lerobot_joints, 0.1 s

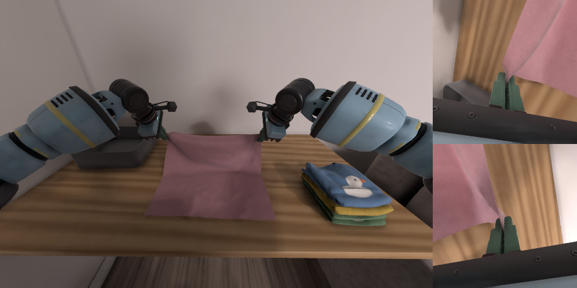R joints 133 29 -81 75 75 -75 -41, 730 -167 929, 53 14 -84, 85 -8 53, 2. L joints 128 30 -73 70 71 -77 -50, 750 201 927, 54 -12 -83, -84 -6 -53, 3. Torso joints 256. Base. Head 0 30. Camera 250 0 1180, 87 0 -50, 0 -100 0
{"right_j1.pos": 133.0, "right_j2.pos": 29.5, "right_j3.pos": -81.5, "right_j4.pos": 74.9, "right_j5.pos": 75.3, "right_j6.pos": -74.7, "right_j7.pos": -41.3, "right_grip.pos": 2, "left_j1.pos": 128.2, "left_j2.pos": 29.5, "left_j3.pos": -73.2, "left_j4.pos": 69.7, "left_j5.pos": 70.5, "left_j6.pos": -77.3, "left_j7.pos": -49.7, "left_grip.pos": 2, "t1.pos": 255.6, "forward.pos": 0.0, "left.pos": 0.0, "turn_left.pos": 0.0, "pan.pos": 0.0, "tilt.pos": 30.0}

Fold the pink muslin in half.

{"right_j1.pos": 133.1, "right_j2.pos": 32.1, "right_j3.pos": -81.5, "right_j4.pos": 81.1, "right_j5.pos": 75.0, "right_j6.pos": -75.8, "right_j7.pos": -37.8, "right_grip.pos": 0, "left_j1.pos": 128.3, "left_j2.pos": 32.5, "left_j3.pos": -73.8, "left_j4.pos": 76.1, "left_j5.pos": 71.1, "left_j6.pos": -78.2, "left_j7.pos": -46.3, "left_grip.pos": 0, "t1.pos": 255.9, "forward.pos": 0.0, "left.pos": 0.0, "turn_left.pos": 0.0, "pan.pos": 0.0, "tilt.pos": 30.0}
